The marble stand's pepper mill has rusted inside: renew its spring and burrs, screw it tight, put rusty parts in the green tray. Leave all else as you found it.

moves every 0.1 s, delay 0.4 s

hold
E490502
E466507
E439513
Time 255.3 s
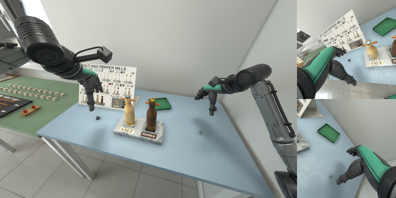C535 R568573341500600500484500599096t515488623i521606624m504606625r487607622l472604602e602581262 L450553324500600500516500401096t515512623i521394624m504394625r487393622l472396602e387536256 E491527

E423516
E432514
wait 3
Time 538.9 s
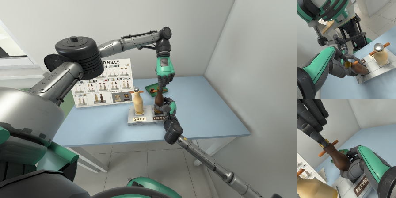C543 R513601346445535576579494561046t515514624i520576625m504575625r487572621l472590609e580593235 L512574346501600500495500600010t515470624i515436625m507455563r490458556l478458551e451526318 E521540

L499500500500445500500t501502500i500498500e444495493
L499500500500440499500t501503500i500497500
L500499500500439499500t500502500i500498500
L501500500500439499500m500501502r500501502l500501501e449489481
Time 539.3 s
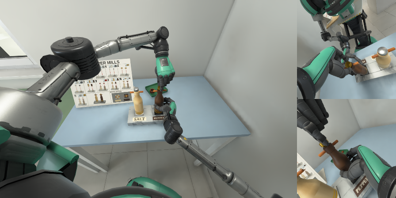C543 R513601346444535576579494561046t515514624i520576625m504575625r487572621l472590609e580593235 L512574346500600500475500597012t515472624i515434625m507455563r490458556l478458551e446526318 E521540

L501500500500441499500t500501500m500501506r500501504l501502503
L500499500501446499500i500499500l501502506e471479482
L500499499501452499500m500500506r500501506l500500504
L500499500501456499500m500500502l500500502e491477489
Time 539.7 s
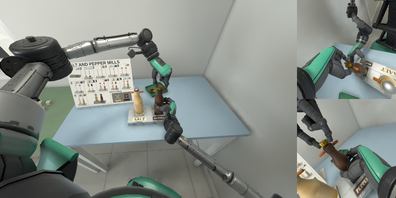C543 R513601346445535576579494561046t515514624i520576625m504575625r487572621l472590609e580593235 L512574346499600500414499551017t515475624i515431625m507455563r490458556l478458551e425524314 E521540

L500500500500457499500m500500502r500501505l500500502
L500500500500457500500m499500502r500500502e504485498
L500501499500455501500r500500502
L501500500501450501500m500500502l501500501
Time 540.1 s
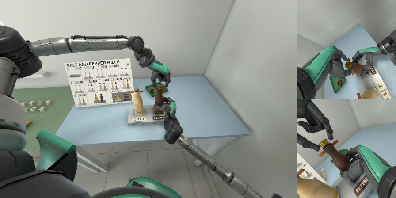C543 R513600346445535576579494561046t515514624i520576625m504575625r487572621l472590609e580593235 L512573346499600500403499477017t515476624i515430625m507457569r490459561l478460556e413516308 E521540

L500500501501445501500m500500502
L500500502501442501500e545484512
L500500501500440501500l500501501
L500500500500438501500e558490510
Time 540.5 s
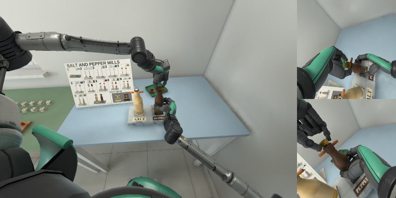C543 R513601346445535576579494561046t515514624i520576625m504575625r487572621l472590609e580593235 L512574346500600499433499426017t515476624i515430625m506457572r490460565l478460558e414511307 E521540

L500500499500440502500
L500500500500449502500e548498504
L500500499500461502500
L499500499500477501500
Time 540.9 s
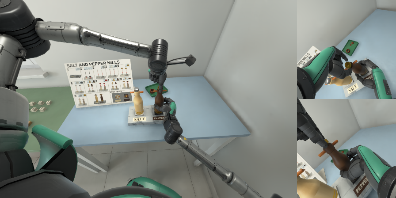C543 R513601346445535576579494561046t515514624i520576625m504575625r487572621l472590609e580593235 L512574346501600500505500400017t515476624i515430625m506457574r490460566l479460559e429505311 E521540

hold
hold
hold
Lt500497500i500503500
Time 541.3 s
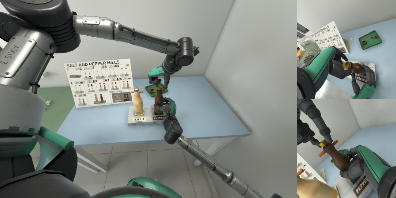C543 R513601346445535576579494561046t515514624i520576625m504575625r487572621l472590609e580593235 L512574346501600501569500427017t515476624i515430625m506457574r490460566l478461559e448504313 E521540

Lt500496500i500504500
Rt496517497m501494498r500500501 Lt500496500i500504500
Lt500496500i500504500
Lt500496500i500504500
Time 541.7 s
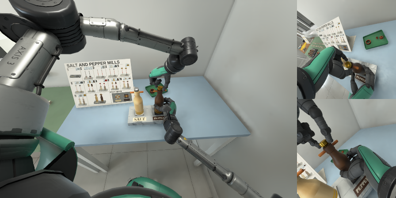C543 R513601346445535576579494561046t515514624i520576625m504575625r487572621l472590609e580593235 L512574346500600500574500433017t515476624i515430625m506457574r490460566l478461559e450505313 E521540

Rr501498500 Lt499500500i499500500
Lt500495498i501506498r500500499
Lt501488497i502512497m500500497r500500497l501499498
L500500500500503500500t501484495i502515495
L500499500500516500500m500500497r500500497l501499497
L500499501500531500500i502515496m500500497r500500497
L500499501500546500500m500500497r500500497l500500498e461497496
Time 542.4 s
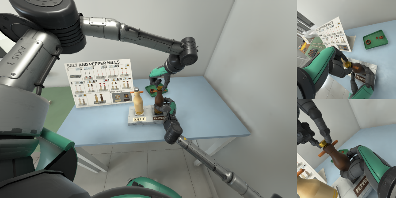C543 R513601346445535576579494561046t515514624i520576625m505575625r488572622l472590609e580593235 L512574346500600500574500433011t515472624i515435625m506457574r490460566l478461559e450505313 E521540

L500500500500555500500m500500497r500500497l500500498
L500500499500560500500e444506491
L500500500499561499500t501485496m500500497r500499497l500499498
L501500500499560499500e450516488
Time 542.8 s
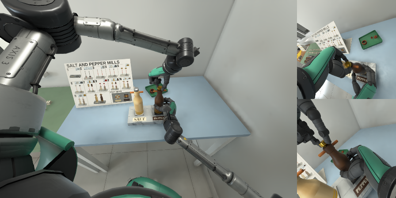C543 R513601346444535576579494561046t515514624i520576625m505575625r488572622l472590609e580593235 L512574346500600500559500419009t516470624i515436625m506457570r490460562l479460556e445504313 E521540

L501500500500557499500m500500497r500499498l500499498
Rt498518497m500495499r500497499 L500499500500552499500
L500500500500548498500
L500500501499546498500m500498499r500499499l500499499
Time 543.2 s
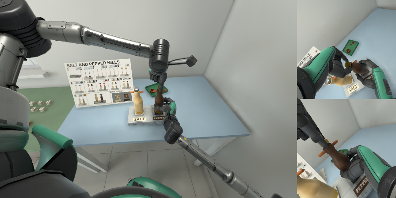C543 R513601346445535576579494561046t514514624i520576625m505575625r488572622l472590609e580593235 L512574346499600500483500401009t516470624i515436625m506457566r490460559l478460554e425506310 E521540

L501499501499545499500
L501500501500545499500
L501500500500548499500r500499499
L500500500500553500500
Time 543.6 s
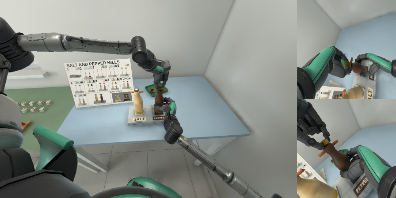C543 R513601346445535576579494561046t515514624i520576625m505575625r488572622l472590609e580593235 L512574346499600500421499439009t516470624i515436625m506457564r490459557l478459552e412513307 E521540

L500500499499558500500e538514519
L500500499499561500500
L501499499499562500500e555506516
L501499499500562501500
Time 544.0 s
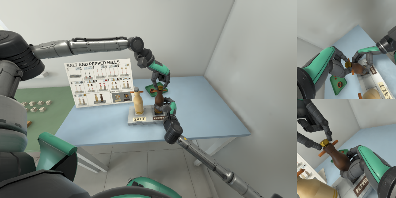C543 R513601346445535576579494561046t515514624i520576625m505575625r488572622l472590609e580593235 L512574346500600501400500498010t516471624i515436625m506455563r490458556l478458551e414521309 E521540

L500499499500558501500
L500500499500549501500e550499503
L500499500500535501500
L500499500500518502500
